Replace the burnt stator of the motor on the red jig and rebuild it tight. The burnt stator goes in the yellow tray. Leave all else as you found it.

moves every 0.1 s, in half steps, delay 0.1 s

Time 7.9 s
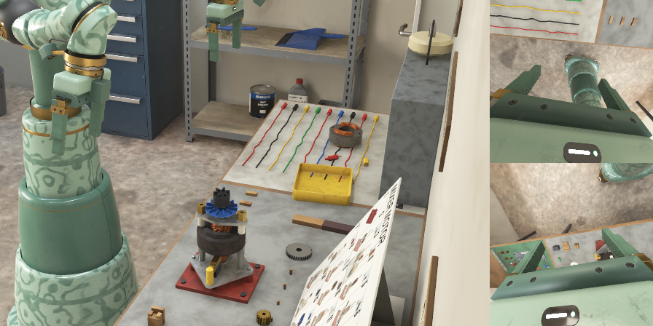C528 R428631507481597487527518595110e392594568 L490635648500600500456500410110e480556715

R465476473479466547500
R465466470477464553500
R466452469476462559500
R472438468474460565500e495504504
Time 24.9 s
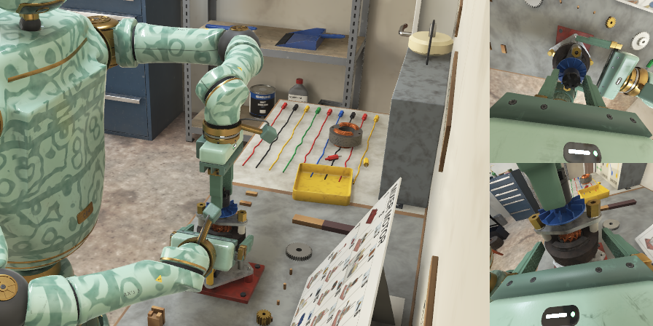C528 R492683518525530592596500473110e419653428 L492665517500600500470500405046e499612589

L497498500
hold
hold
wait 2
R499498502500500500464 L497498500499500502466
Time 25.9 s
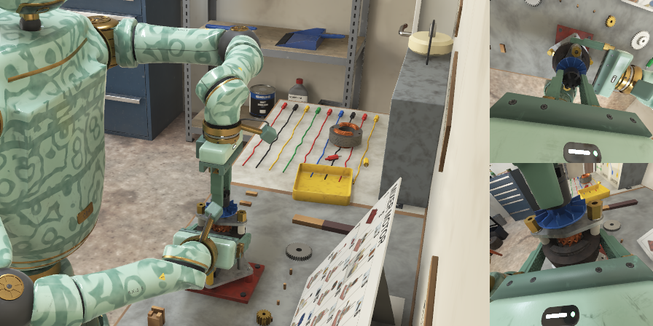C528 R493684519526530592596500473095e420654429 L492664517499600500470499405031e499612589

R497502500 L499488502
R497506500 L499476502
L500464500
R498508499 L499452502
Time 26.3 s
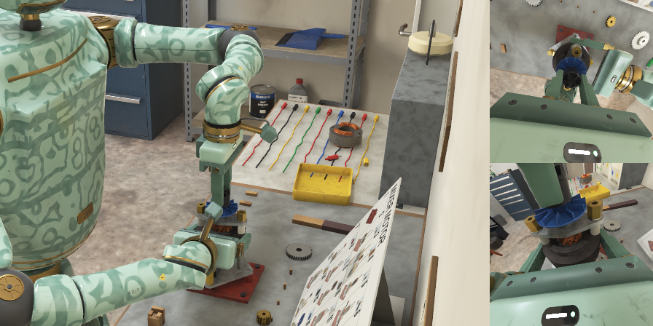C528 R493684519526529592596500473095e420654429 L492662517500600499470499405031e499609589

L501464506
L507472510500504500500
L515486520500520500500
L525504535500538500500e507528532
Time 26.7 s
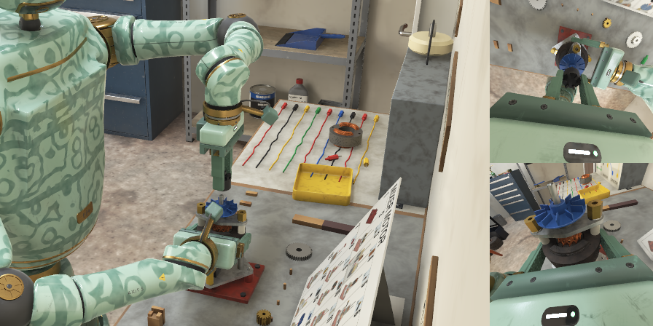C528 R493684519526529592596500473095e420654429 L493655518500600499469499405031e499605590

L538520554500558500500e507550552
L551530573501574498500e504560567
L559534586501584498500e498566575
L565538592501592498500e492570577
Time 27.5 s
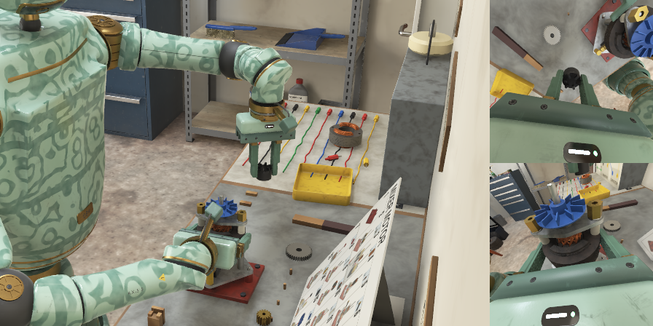C528 R493684519526529592596500473095e420654429 L514667548499600499401499483031e497629617

L540572555501562498500
L530590541501526498500
L518606523
L507612507e463578491
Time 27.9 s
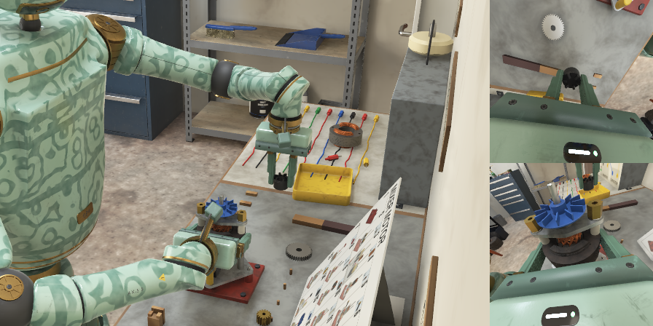C528 R493684519526529592596500473095e420654429 L524684562499600500405499530031e489648623

L500600500e463570486
L500580497
L500554497
L500536497
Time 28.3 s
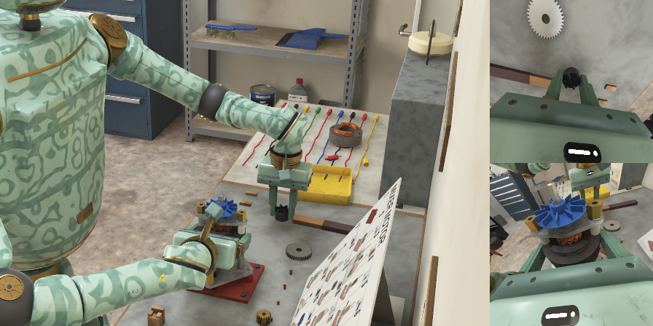C528 R493684519526529592596500473095e420654429 L525702562499600500405499530031e484658621

L500524497
L498518499
L498510499
hold
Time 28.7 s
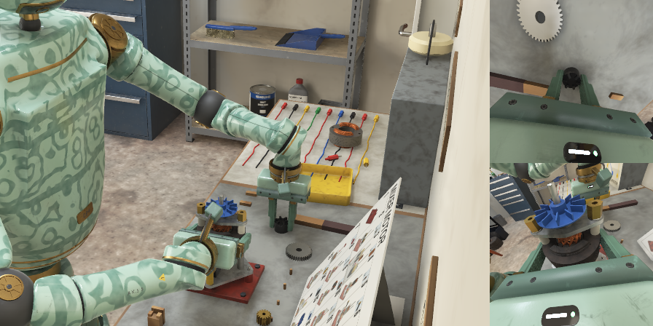C528 R493684519526529592596500473095e420654429 L524708562500600499405500530031e482661620

hold
L500500500
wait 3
L500500500500500500515
hold
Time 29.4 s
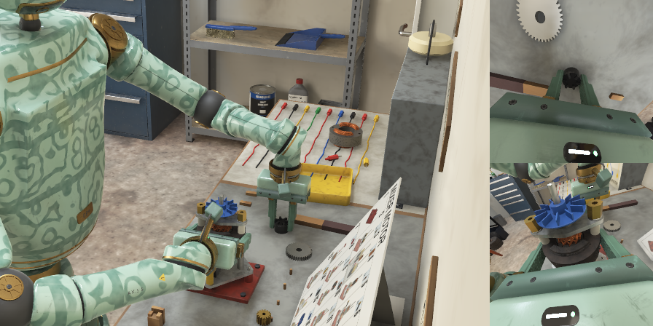C528 R493684519526529592596500473095e420654429 L525708562500600499405500530031e482661620

hold
hold
L500494500
L498484499
L498466499
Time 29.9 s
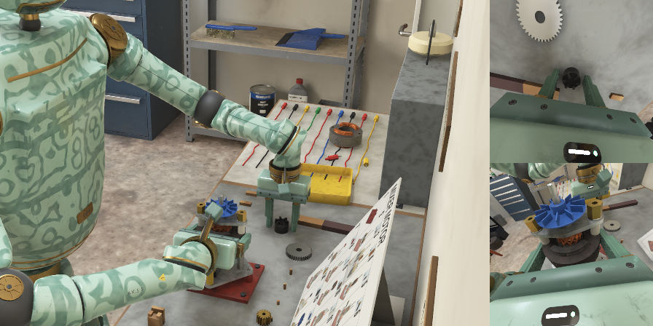C528 R493684519526529592596500473095e420654429 L525708562499600499405500530046e482661620

L498436499
L500408500
L500388500
L500380497
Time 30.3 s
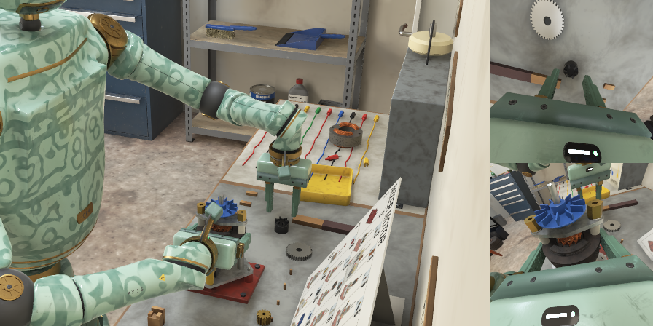C528 R493684519526529592596500473095e420654429 L524693562500600499405500530046e488650623

L496376492
L487382484500506500500
L474400467500520500500
L463422449502544501530e525434469
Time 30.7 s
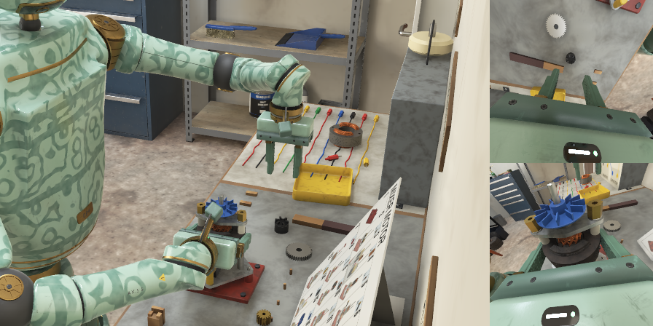C528 R493684519526529592596500473095e420654429 L523668559501600499406501533046e495632622

L452446429502576501500e522448452
L443466418500598500500e518464439
L434484407499604502500e514480429
L430494401499602502500e510494416
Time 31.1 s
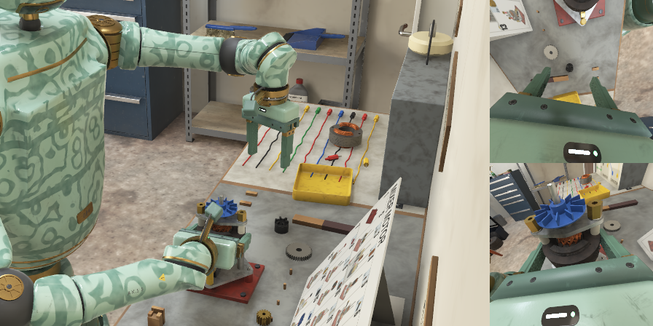C528 R493684519526529592596500473095e420654429 L512658544500600500440500580076e499624610

L430498401500598500500e504496412
L434500409498592499500e498502413
L446498425497578500500e493506427
L460506445499558502500e494506447
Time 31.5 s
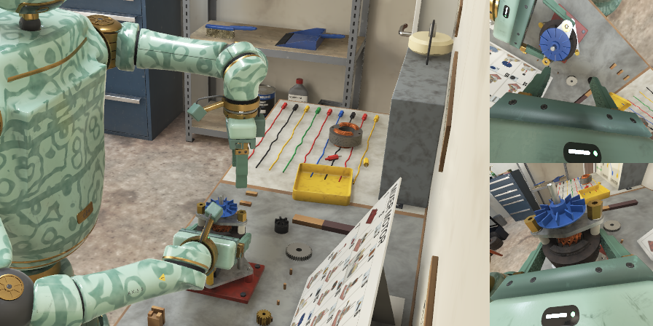C528 R493684519526529592596500473095e420654429 L499657526500600500499500600076e499623595

L475516463500536500500e494512464
L483528478498520499500
L493540490
L498544499
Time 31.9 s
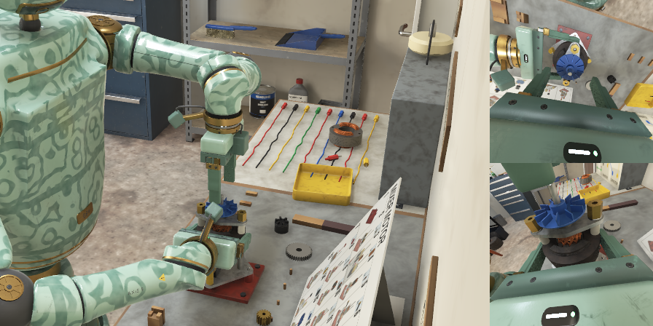C528 R493684519526529592596500473095e420654429 L492661517500600500529500596076e498626586

L500538500
L500526500
L500512500500500500500
hold
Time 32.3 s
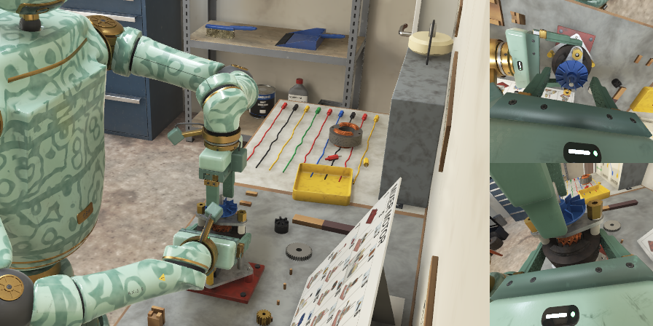C528 R493684519526529592596500473095e420654429 L492668517500600499530501595076e496633587

hold
hold
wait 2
L502498501500500500468
hold
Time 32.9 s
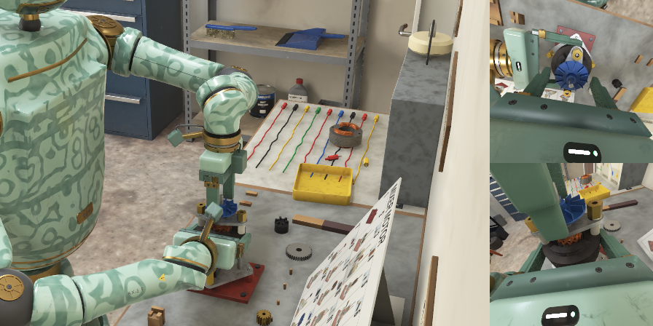C528 R493684519526529592596500473095e420654429 L492669517500600500530501595073e496634587

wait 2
L500498500
L500488500
L500476500
L500462500
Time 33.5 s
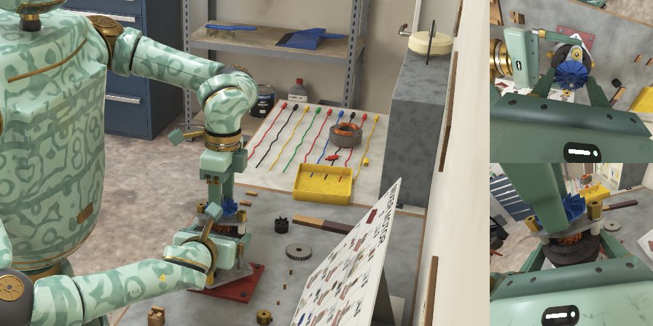C528 R493684519526529592596500473095e420654429 L492667517500600499530501595060e496633587

L500460500
L499460502
L497462508
L489474526
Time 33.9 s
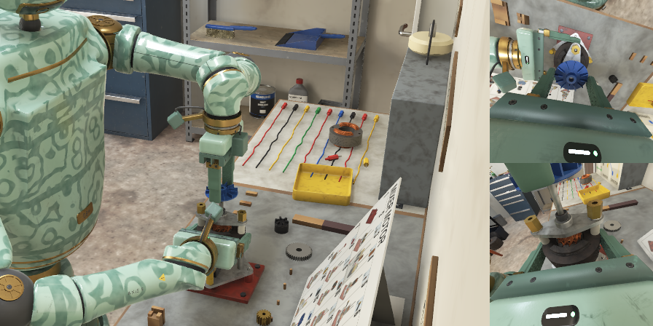C528 R493684519526529592596500473095e420654429 L492658518500600500530500595060e498624587

L482486546
L474498575e506500568
L467506595e504508588
L464520607e497514598
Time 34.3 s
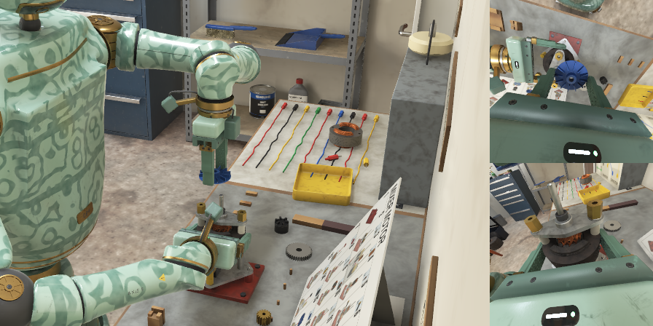C528 R493684519526529592596500473095e420654429 L488657529500600499530501595060e499622596

L462536605e488526600
L468562587e479550585
L477588564e471574565
L487608535e464594541
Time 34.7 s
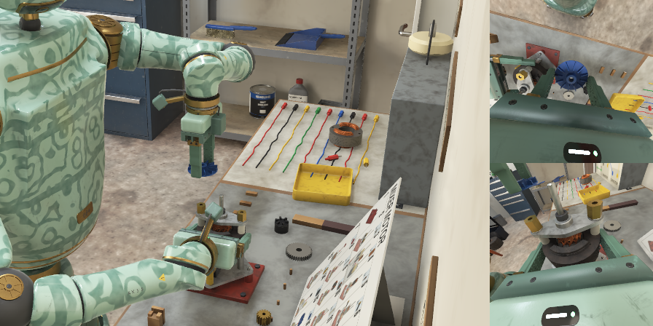C528 R493684519526529592596500473095e420654429 L480669551500600499530501595060e495634619

L495618514e457602523
L498620503e449604513
L500616500e443598511
L500600500e445580508
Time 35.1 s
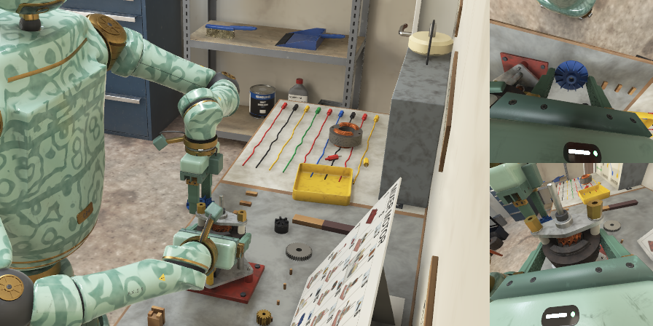C528 R493684519526529592596500473095e420654429 L479692552499600500530501595060e488650623

L500580500e452560505
L500554500e466540503
L500536500
L501524498
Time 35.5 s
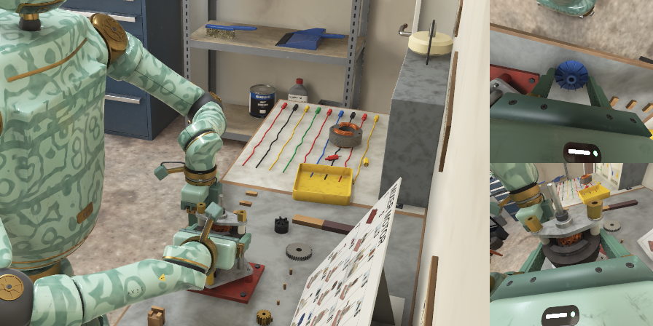C528 R493684519526529592596500473095e420654429 L479707553499600500530501595060e478663624

L501518498
hold
L500504500
hold
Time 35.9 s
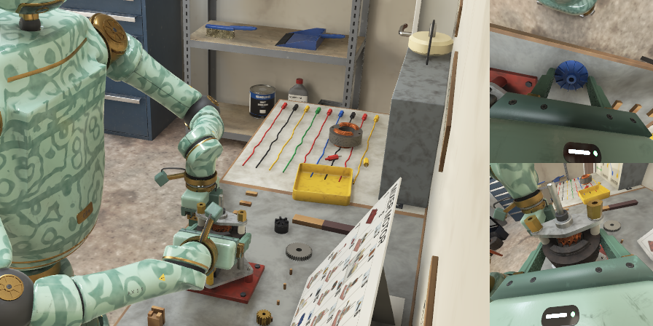C528 R493684519526529592596500473095e420654429 L480710552500600499530501595060e476666624

hold
R498504499 L500500500
R498500499498500499516 L500498500500500500515
hold
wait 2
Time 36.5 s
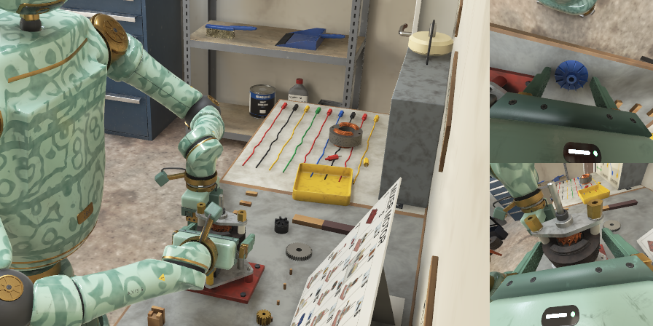C528 R493684519526530592596500473110e420654429 L480710552500600500530501595075e477666624

R498498499 L499498502
R497496490 L497488500
R493492478 L498472499
R487486459 L500446500
R483480444 L500424500
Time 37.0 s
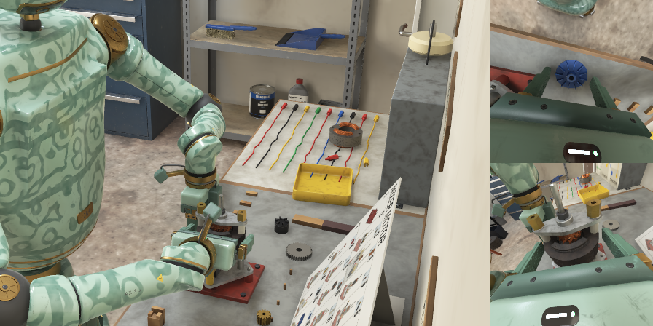C528 R492683517526530592596500473110e418653428 L480707552500600499530501595075e478664624

R482472436 L500404490
R480464432 L501392478502504501500e559420466
R479450426 L502398462502526501500
R478440423 L504414446500552500460
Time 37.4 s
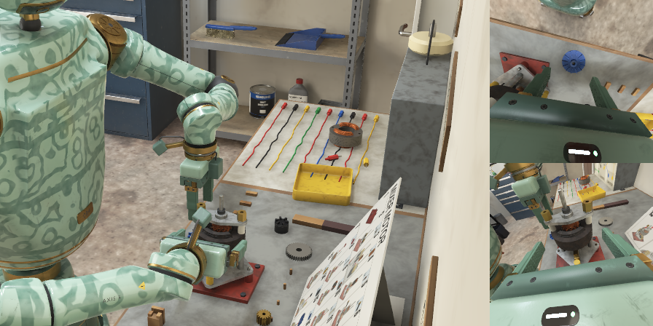C528 R488677504526530592596499473110e410649421 L480688550500600500531500595075e489650620

R480440427 L504428425500578500460
R483448437 L506436411500594500470e527448404
R488464455 L508446410500592500500e519450408
R491476474 L506458419500580500500e509458418
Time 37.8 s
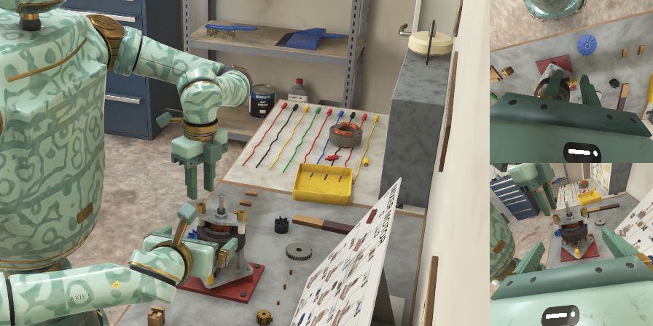C528 R484665487526530592596499473110e401639414 L481670533500600500580500560028e497635598

R495488489 L505474437498562499500e500478438
L503488458497544500500e498490462
L502508477497522500500e497502483
L501524488
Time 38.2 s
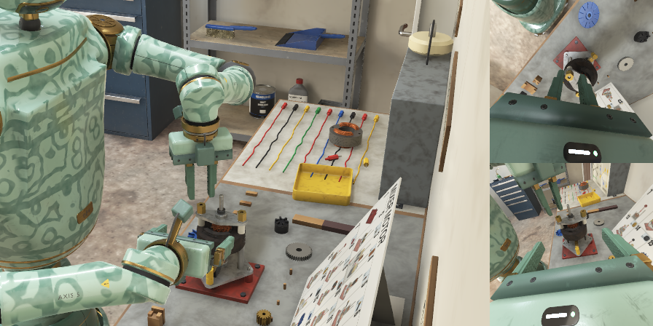C528 R483662485526530592596500473110e400638414 L482665522500600500597500525028e497631589

L501528496
L498524499500500500500
L499514502
hold
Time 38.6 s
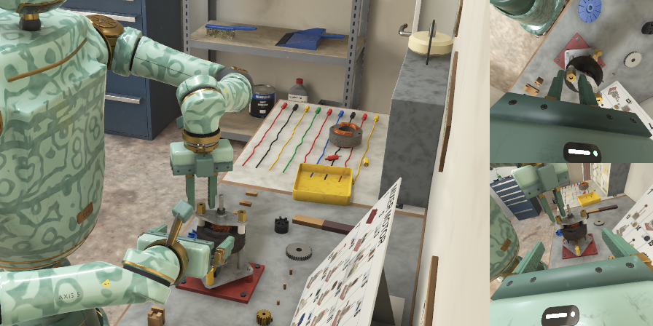C528 R483663485526530592596500473110e400638414 L482671520499600500598501522028e496636588

hold
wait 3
L500500500500500500472
hold
hold
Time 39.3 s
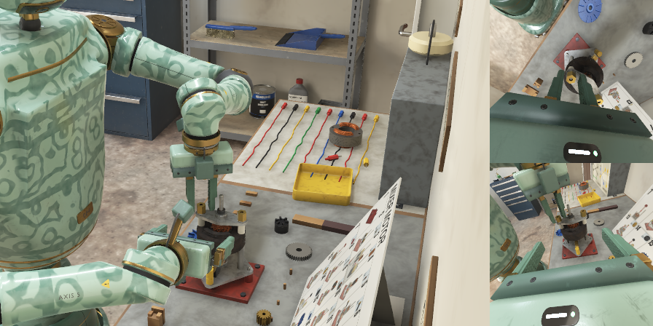C528 R483663485526530592596500473110e400638414 L482671520499600500598501522028e496636589

hold
L499500502500492500500
L499500502500454500500
L499500502500412500500
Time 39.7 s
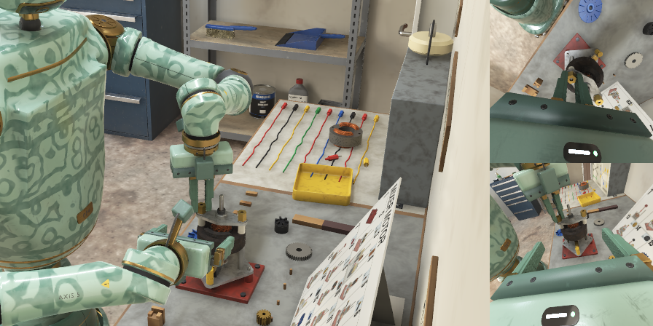C528 R483663485526530592596500473110e400638414 L482671520499600500597501524015e496636589

L500500500500390500500e510464507
L498500499500386500500
L498498499500384500500
L498498499499386502500e507460505
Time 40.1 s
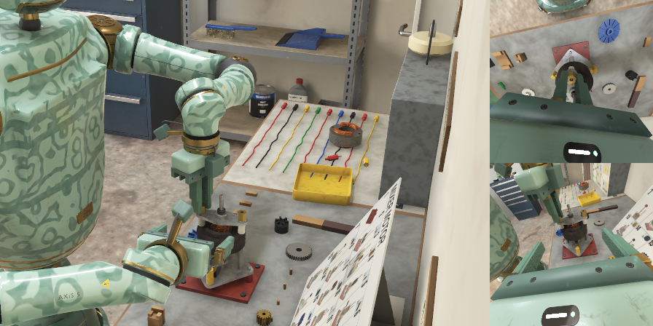C528 R483663485526530592596500473110e400638414 L482671520500600500548500588015e498625590

L500498500499388502500
L499498502499388502500
L500498500499386502500
L498498499499386502500e502464501
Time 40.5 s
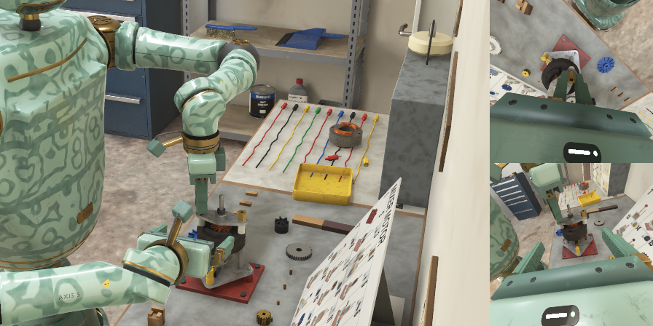C528 R483663485526530592596500473110e400639414 L482671520500600500477500597015e499619591

L498498499499386502500
L498498499499388502500
L498498499500388500500
L498498499500386500500
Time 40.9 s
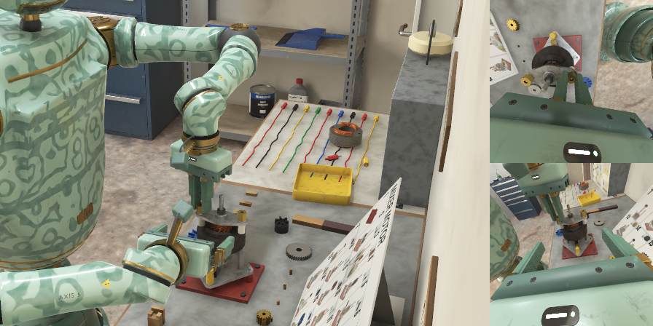C528 R483663485526530592596500473110e400639413 L482671520500600500412500547015e499610591

L500498500500386500500e495464497
L500498500499388502500
L500498500499388502500
L500498500499386502500
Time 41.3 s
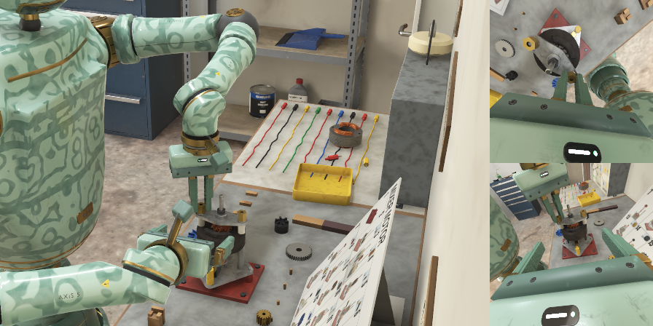C528 R483663485526530592596500473110e400638414 L482671520500600500406500466015e498602590

L498498499502386501500
L498498499500386503500
L498498499499386502500
L500498500500394500500
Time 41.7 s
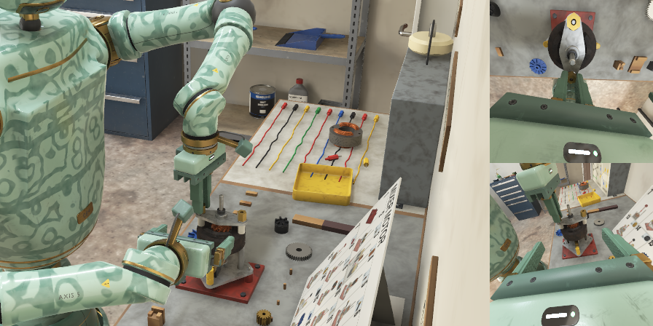C528 R483663485526530592596500473110e400639414 L482671520500600500473500404015e495590587

L500498500500434500500
L500498500500476500510
hold
hold
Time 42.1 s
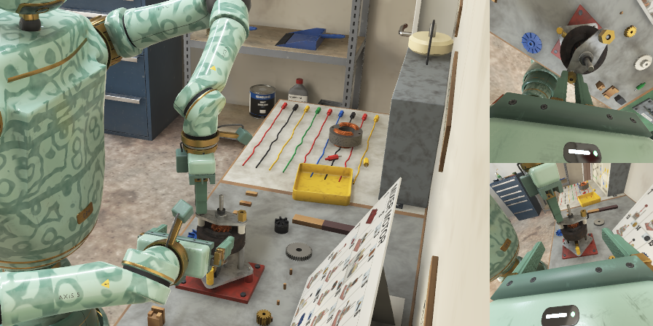C528 R483663485526530592596500473110e400639414 L482671520500600500513500401025e493587585

hold
L499500502500508500500
L499500502500548500500
L499498502500592500500
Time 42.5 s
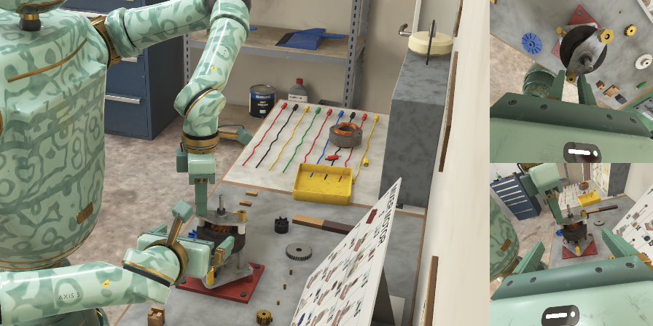C528 R483663485526530592596500473110e400638414 L483671520500600500498500400025e494588586

L497498500500614500500
L499500502498618499500
L500500500498618499500
L500500500501618498500
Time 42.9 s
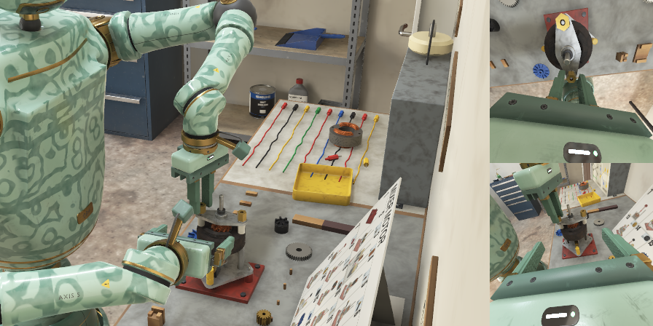C528 R483663485526530592596500473110e400638414 L482671520500600500431500428025e496595588

L500500500501618498500
L500500500501618498500e508550506
L499500502500618500500
L499500502500618500500
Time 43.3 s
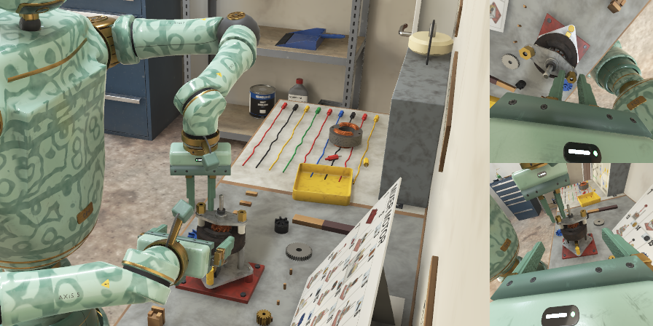C528 R483663485526530592596500473110e400638414 L482671520500600500400500507025e498605590

L499500502498618499500
L500500500500618497500
L497500500501618498500
L497500500501618498500
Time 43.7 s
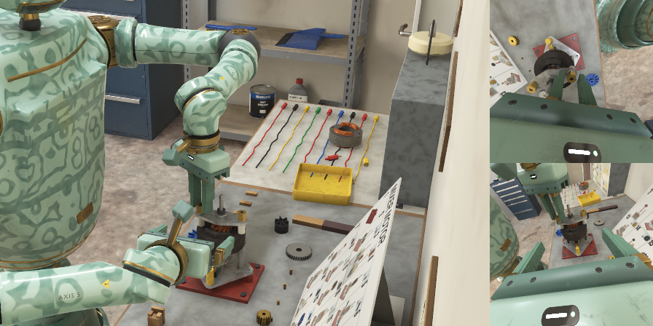C528 R483663485526530592596500473110e400638414 L482671520500600500450500587025e499616591

L500500500500618500500e498548499
L500500500500618500500
L499500502498618499500
L499500502498618499500
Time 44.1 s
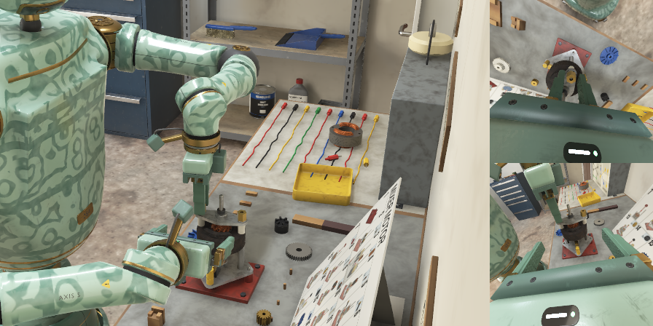C528 R483663485526530592596500473110e400639413 L482671520499600500524500597025e499623590

L499500502501618498500e490544493
L500500500501618498500
L498500499500618500500
L499500502498618499500
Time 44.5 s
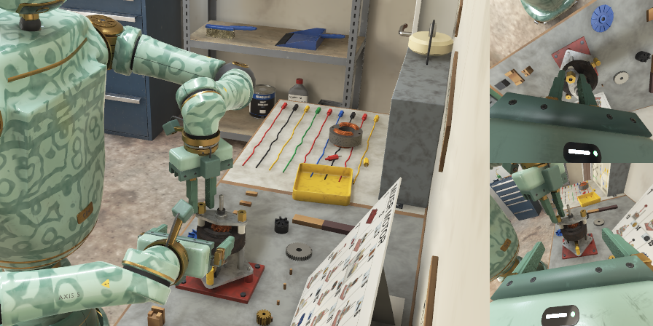C528 R483663485526530592596500473110e400638414 L482671520500600500590500544025e497632589

L499500502498618499500e493524495
L499500502501610498500e498508496
L498498499501568498500
L498498499500526500500
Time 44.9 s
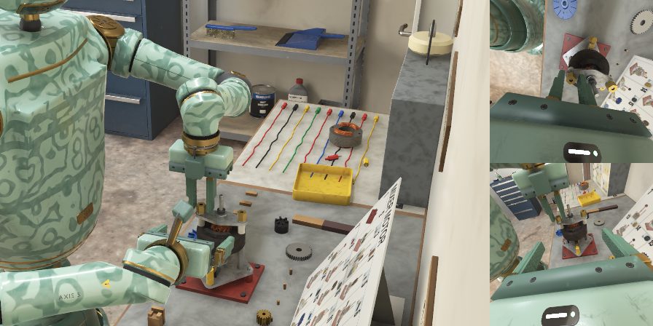C528 R483663485526530592596500473110e400639413 L482671520500600500594500465025e496637588

hold
hold
L499500502500498500485
hold
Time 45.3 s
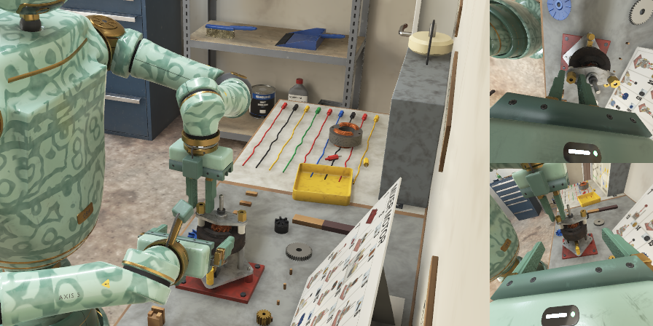C528 R483663485526530592596500473110e400639413 L482671520500600500592500461015e495638588

hold
hold
L500500500500492500495
L500500500500452500504
L500500500500408500500
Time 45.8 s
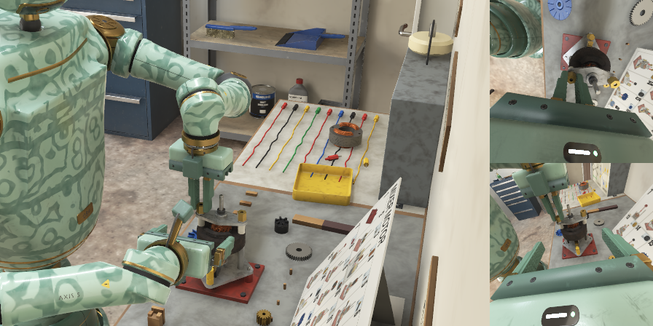C528 R483663485526530592596500473110e400639414 L482671520500600500594500467015e496636588

L500500500500386500500
L500500500500382500500
L500500500502382501500e508460506
L500500500502382501500
